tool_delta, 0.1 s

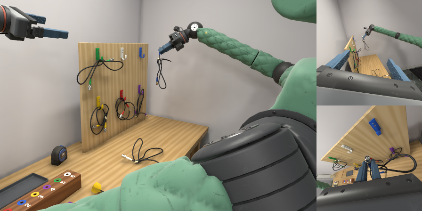R 20 64 1322, -83 56 1, 33 47 82, 12. L -307 -16 716, 59 7 81, 76 31 -58, 110. Base. Camera 522, 1 27 96, 100 -5 0

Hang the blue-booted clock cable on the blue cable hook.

R535525496500510516488 L500500500500500500500 B500500500
